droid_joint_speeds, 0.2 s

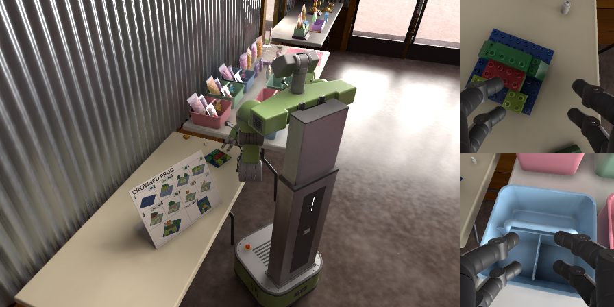R joints 38 -1 81 44 104 -147 87, 541 -353 225, 45 47 -76, 72 -69 0, 36, tips 18 -26 147, 18 26 147, -18 26 147, -18 -26 147. L joints -34 -32 85 61 107 128 -73, 474 66 90, 38 29 -88, 60 -80 0, 74, tips 18 45 147, 18 -44 147, -18 -44 147, -18 44 147. Torso joints 590. Base. Camera -924 959 1279, 67 -43 -60, -54 -84 1

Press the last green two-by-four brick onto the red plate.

[0.00, 0.00, 0.00, 0.00, 0.00, 0.00, 0.00, 0.71, 0.000, 0.000, 0.000, 0.000, 0.000, 0.000, 0.000, 0.000, 0.000, 0.000, 0.000, 0.000, -0.54, 0.32, -0.06, -0.43, -0.68, 0.44, 0.62, 0.40, 0.000, 0.000, 0.000, 0.000, 0.000, 0.000, 0.000, 0.000, 0.000, 0.000, 0.000, 0.000, 0.000, 0.000, 0.000, 0.00]
